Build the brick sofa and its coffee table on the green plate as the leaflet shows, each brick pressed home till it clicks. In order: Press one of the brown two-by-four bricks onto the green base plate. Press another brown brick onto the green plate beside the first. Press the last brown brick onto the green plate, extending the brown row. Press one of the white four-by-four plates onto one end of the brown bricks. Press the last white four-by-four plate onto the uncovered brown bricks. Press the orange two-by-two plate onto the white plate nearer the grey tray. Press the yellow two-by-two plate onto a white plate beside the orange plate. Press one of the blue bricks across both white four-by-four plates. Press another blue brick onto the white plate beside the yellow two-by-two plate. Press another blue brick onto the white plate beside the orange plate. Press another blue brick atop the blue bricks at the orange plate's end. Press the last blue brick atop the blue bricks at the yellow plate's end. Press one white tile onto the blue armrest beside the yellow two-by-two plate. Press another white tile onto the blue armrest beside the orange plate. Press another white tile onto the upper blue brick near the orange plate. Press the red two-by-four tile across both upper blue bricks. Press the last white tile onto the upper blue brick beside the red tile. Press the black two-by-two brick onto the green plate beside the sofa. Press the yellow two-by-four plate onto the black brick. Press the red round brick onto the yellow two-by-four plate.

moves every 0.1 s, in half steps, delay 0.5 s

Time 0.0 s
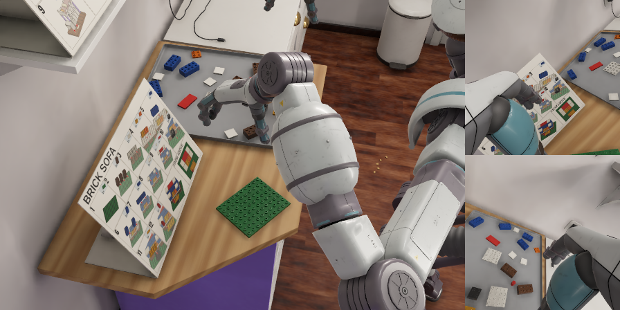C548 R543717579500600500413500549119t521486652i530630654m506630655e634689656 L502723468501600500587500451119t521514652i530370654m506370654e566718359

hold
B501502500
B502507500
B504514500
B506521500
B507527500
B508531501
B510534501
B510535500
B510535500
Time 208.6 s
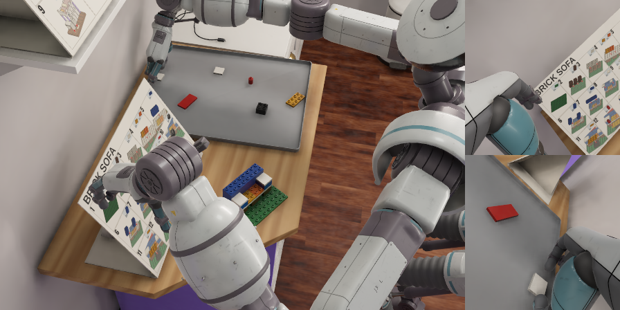C548 R438791599479598505472499404027t524525633i525591635m509555593e559733595 L451723407500600500587500451119t521514652i530370654m506370654e535745339

R497518499500502500500t500505500i500495500
R498518497t500505500i500495500
Rt500504500i501495500
Rt500503500i501495500
R500500500i501495500
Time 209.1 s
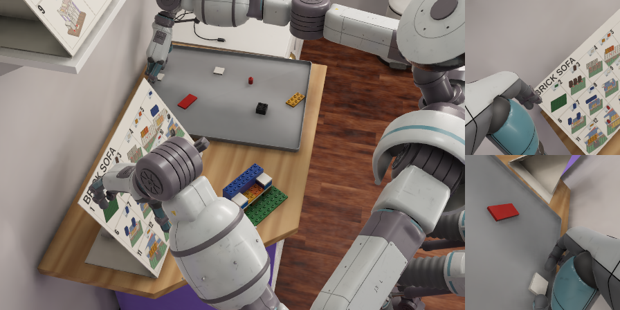C548 R438791599480598506472500404027t524525633i525591635m509555593e559733595 L451723407500600500587500451119t521514652i530370654m506370654e535745339

Rt500502500i500495500
Rt500503500i500495500
Rt500503500i501495500
Rt500499500i500498500
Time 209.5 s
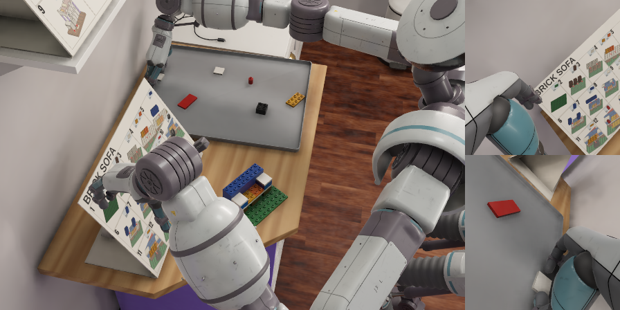C548 R437794599480598506471500404020t524530633i525586635m509555593e559734594 L451723407500600500587500451119t521514652i530370654m506370654e535745339

Rt500501499i500498499
Rt500503498i500497498m500500497
R500496500m500499496
R500490500t500505498i501495498
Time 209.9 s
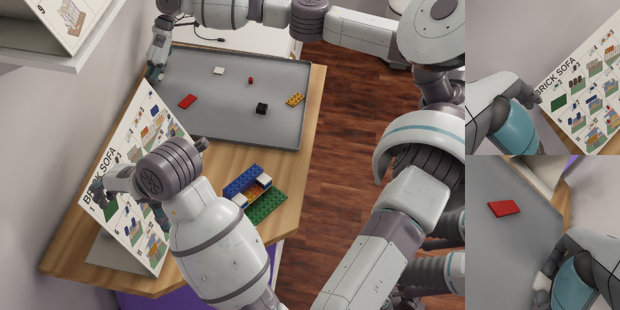C548 R437794599480598506471500404014t524533633i526580636m509555593e558734594 L451723407500600500587500451119t521514652i530370654m506370654e535745339

R498480501i501493497m500500496
R500472500t500505498m500500496
R500466500m500500496
R500468500m500500496
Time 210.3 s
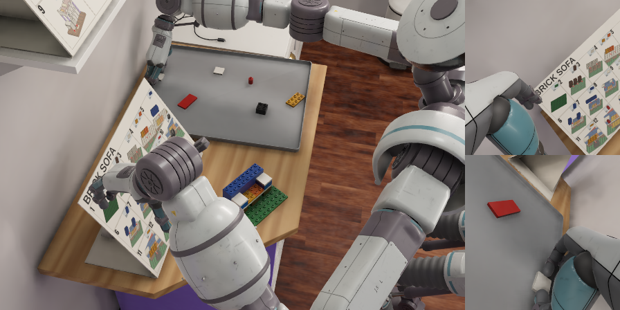C548 R437794599480598506471500404013t524533633i526579636m509555592e558734594 L451722407500600500587500451119t521514652i530370654m506370654e535745339

R500476500
R500484500m500500496
R500490500
Rm500501497
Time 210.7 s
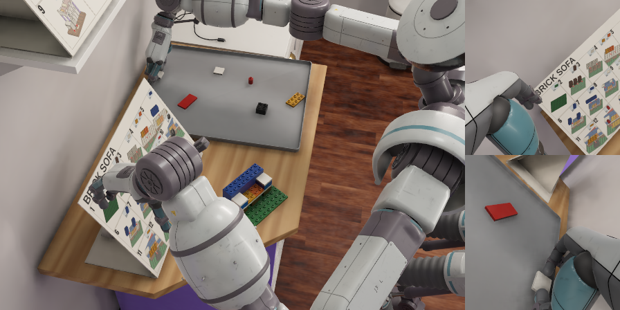C548 R437790599480598506471500404013t524534634i526579636m509554587e559733595 L451723407500600500587500451119t521514652i530370654m506370654e535745339

R500500500
hold
R500500500500502500500
R503496494500510500500
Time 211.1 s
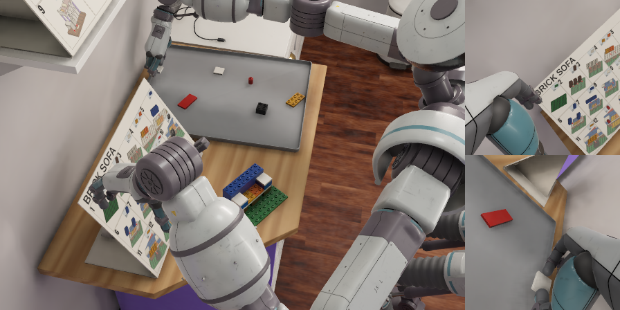C548 R437785599480598506471500404013t524534634i526579636m509554582e559730595 L451722407500600500587500451119t521514652i530370654m506370654e535745339

R509494488499518503500e543496561
R519494476497526504500
R529492465498532505500
R538494449497536506500
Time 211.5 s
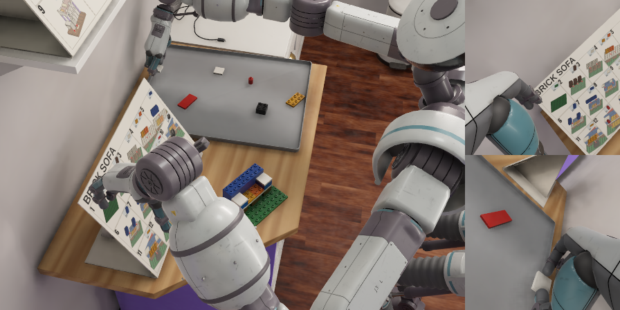C548 R437785599480598506471500404013t524534634i526579636m509555580e559730595 L451723407500600500587500451119t521514652i530370654m506370654e535745339

R544490436497536506500e579476575
R552490425496534505500e571460561
R559486417496534505500
R561484413496534505500
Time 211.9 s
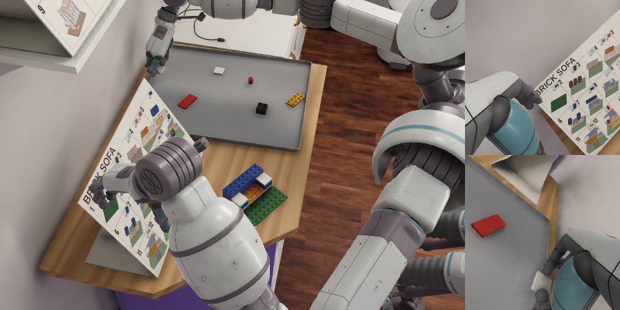C548 R440784595480598509457499410013t524534634i526579636m509555580e567729605 L451723407500600500587500451119t521514652i530370654m506370654e535745340

R563482412497534504500
R561482413497534504500
R561480413497534502500e516470507
R560480411497534502500e506492503
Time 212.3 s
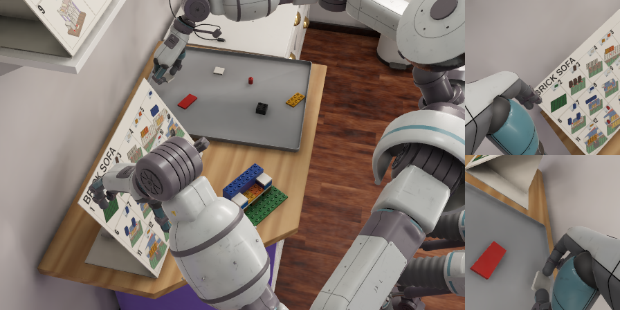C548 R449782582479597513436497424013t524534634i526579636m509555580e582724620 L451723407500600500587500451119t521514652i530370654m506370654e535745340

R561480413498536501500e495490496
R560480411498536501500e483484486
R559478409497536499500e470480475
R561480408499536498500e462478469
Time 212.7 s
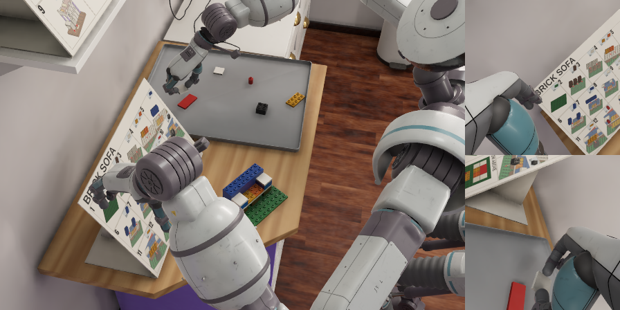C548 R462778564480596518419493442013t524534634i526579636m509555580e590711625 L451722407500600500587500451119t521514652i530370654m506370654e535745339

R562484410499536498500e451478459
R561488408499536498500e441482448
R561494408501536497500e433484439
R561494408501536497500e430478429
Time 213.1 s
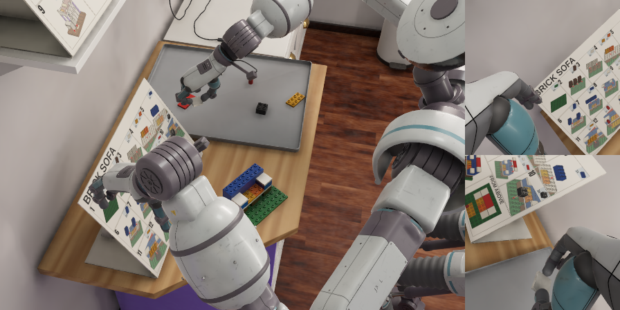C548 R474774546483596520407491465013t524534634i526579636m509555580e590709625 L451722407501600500587500451119t521514652i530370654m506370654e535745340

R563496407500536496500e427480419
R564502409499536494500e425474411
R560502411500538496500e428472405
R558504415500538496500e430486404
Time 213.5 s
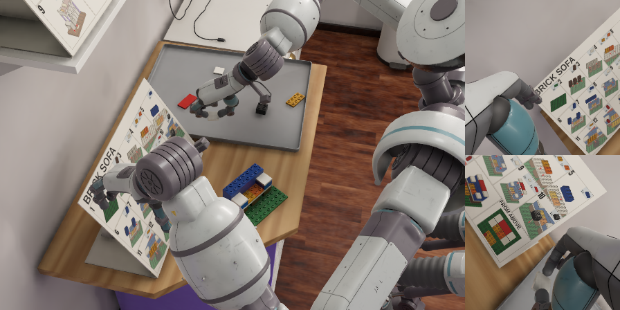C548 R487771527489597522401491490013t524534634i526579636m509555580e581705618 L451723407501600500587499451119t521514652i530370654m506370654e535745339

R552498420499536494500e437492405
R549504431498536492500e450478407
R542506440499536494500e459464406
R532510450497536495500e466484423
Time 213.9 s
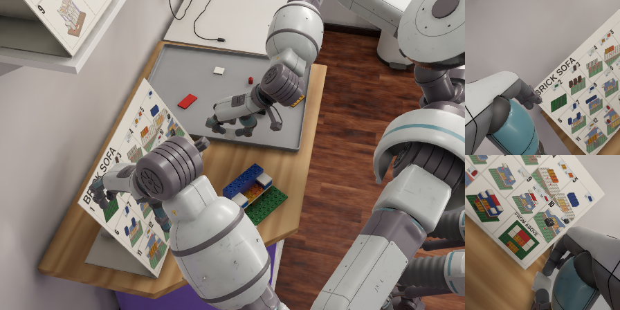C548 R501771508496597522402492516013t524534634i526579636m509555580e567701603 L452723407501600500587499451119t521514652i530370654m506370654e535745340

R526514460496536493500e470510439
R516514475496534493500e476522458
R510518485497532495500
R505516493498526497500
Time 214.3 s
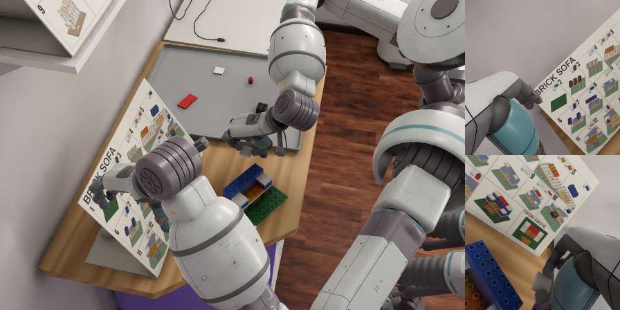C548 R511771493503598520409494541013t524534634i526579636m509555580e555698584 L451722407501600500587499451119t521514652i530370654m506370654e535745340

R502512499498518497500
R500508500499510498500
hold
hold
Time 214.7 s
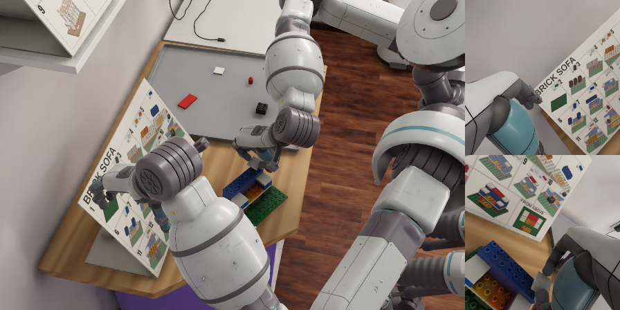C548 R516774485510598515422499562013t524534634i526579636m509555580e549698572 L451722407500600500587500451119t521514652i530370654m506370654e535745339

hold
R500502500497500502500
R498504501493500504500
R499504503494500506500
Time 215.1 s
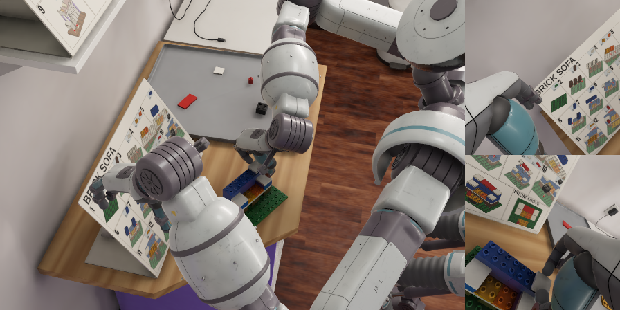C548 R517776485513598513430501571013t524534634i526579636m509555580e547702569 L451722407500600500587500451119t521514652i530370654m506370654e535745339

R501504502
R500504500
hold
R498502501
R499502503
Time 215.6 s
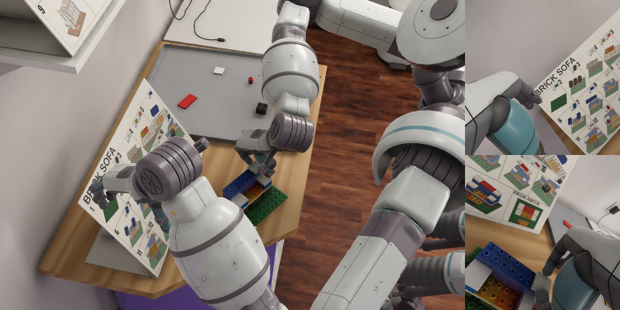C548 R516776485512599510430501571013t524534634i526579636m509555580e547703570 L451723407500600500587500451119t521514652i530370654m506370654e535745339

hold
hold
hold
R500508500t501510496i502489496
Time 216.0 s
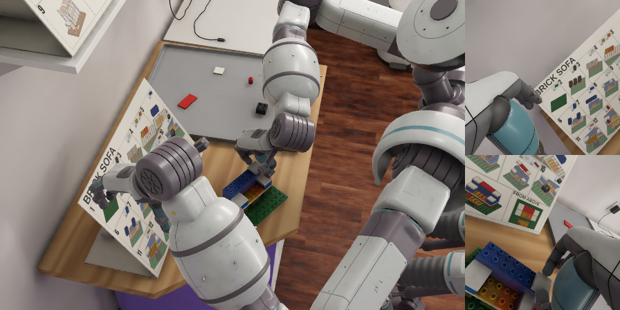C548 R516777485510599509430501571013t524534634i526579636m509555580e547703571 L451722407500600500587500451119t521514652i530370654m506370654e535745339

R500514500t501516493i503483493m500500501
R500522500t502518492i504482491m500501500
R500526500
R500528500i503481491
R500528500m500500499
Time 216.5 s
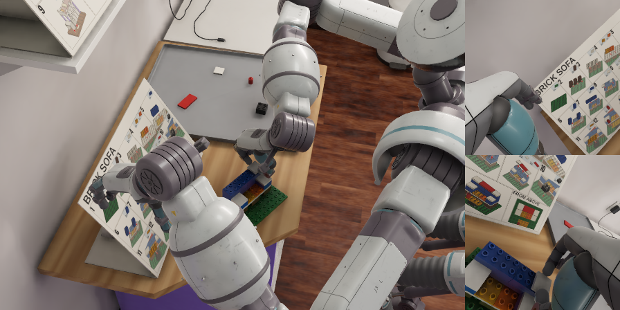C548 R516777485510599509430501571013t524534634i526579636m509555580e547703571 L451722407500600500587500451119t521514652i530370654m506370654e535745339

hold
R501526502
hold
hold
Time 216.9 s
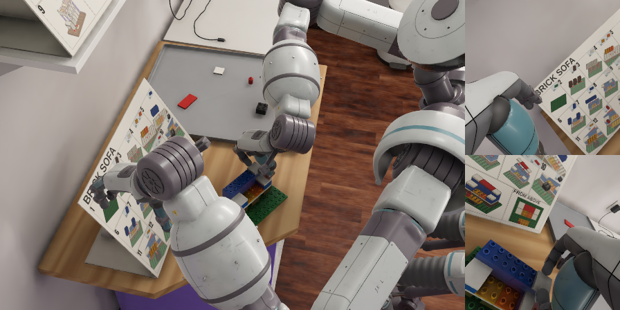C548 R517779485510599509430500571013t524534633i528580636m509556580e547704571 L452722407500600500587500451119t521514652i530370654m506370654e535745340

R501512502t501509497i502490497
R501502502t499500500i500500501e502492503
R501496502t500499500i500501500
R501492502
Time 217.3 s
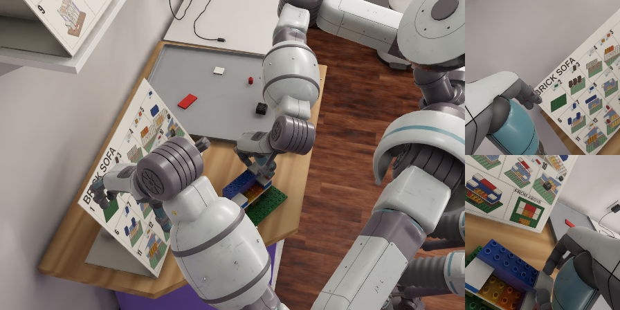C548 R516779485510599509430500571013t523534633i526580635m509556579e547705571 L452722407500600500587500451119t521514652i530370654m506370654e535745339

R498484505t500498500i500501500
R494476510i500501500e508478509
R485474522500498500500t500495500i499506500m500499503e518446515
R476476539t501492502i499510500m500499508e529418523
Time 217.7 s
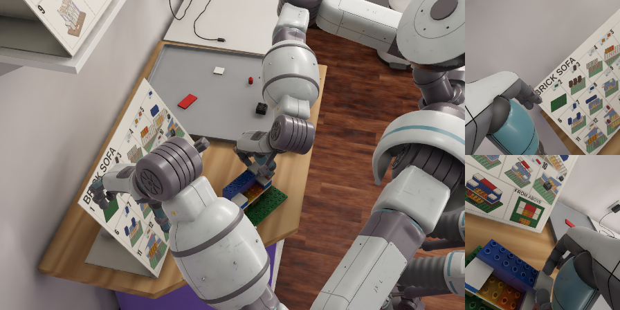C548 R516779485510599509430501571014t523534633i526580636m509556579e547704571 L451723407501600500587500451119t521514652i530370654m506370654e535745339

R465480556498496501500t501493501m500498509e539418537
R455484571497496502500t501497500i499505500m500499509e542448554
R450494583495496503500m500500506e541486569
R445498590496496505500t500500499m500501504e541506578
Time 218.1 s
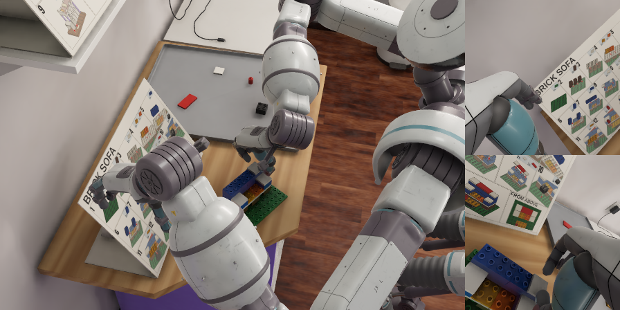C548 R516775487510599509430501571016t523532633i526582635m509556579e548702572 L451722407500600500587500451119t521514652i530370654m506370654e535745340

R443502594497496504500e541510573
R441502595497496504500m500500502e540524571
R439502596496496505500m500500501e542534575
R442508597496494505500e541528564
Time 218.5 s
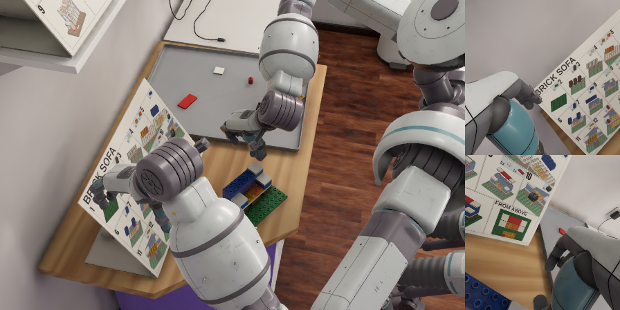C548 R508772499510599508428501569027t524525634i525591635m509554589e555688579 L452722407500600500587500451119t521514652i530370654m506370654e535745340

R442518597
R443528594497496504500
R442532592497496504500e532528544
R444536591497494506500e530530541
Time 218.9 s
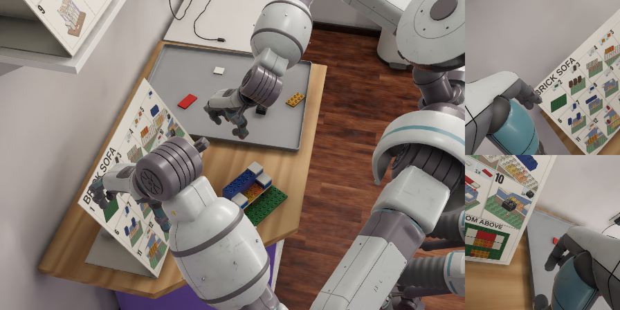C548 R496772518507600506426501567028t524525633i525591635m509554593e563690594 L451723407500600500587500451119t521514652i530370654m506370654e535745340

R446538588497494506500e526530534
R448536587496496505500e525532532
R451532580497496504500e518530524
R457528570498496505500e516528521
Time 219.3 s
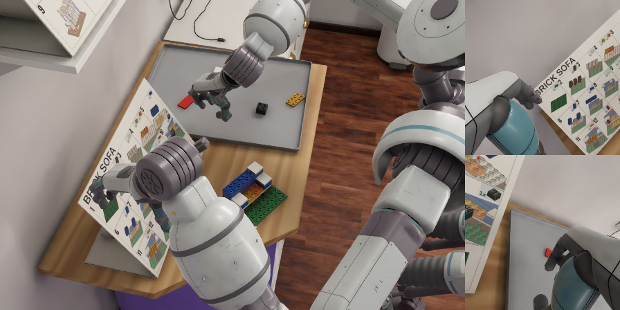C548 R484776538506600504423501564028t524525633i524591635m509554593e571696606 L451722407500600500587500451119t521514652i530370654m506370654e535745340

R465528556497496504500e515528519
R471524546496496505500e513520515
R483528528
R492526514499498503500
